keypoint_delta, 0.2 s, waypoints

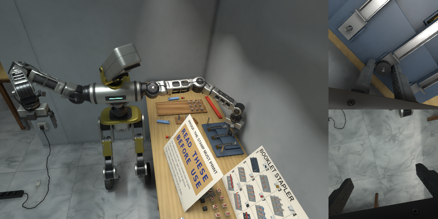R -562 685 700, 0 100 0, 99 0 16, 110. L 484 960 963, 1 100 0, -74 0 67, 31. Base. Camera 1009, 2 63 78, 100 -4 0

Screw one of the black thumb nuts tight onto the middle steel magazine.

R500500500 L500499500505500495495500504 B500500500
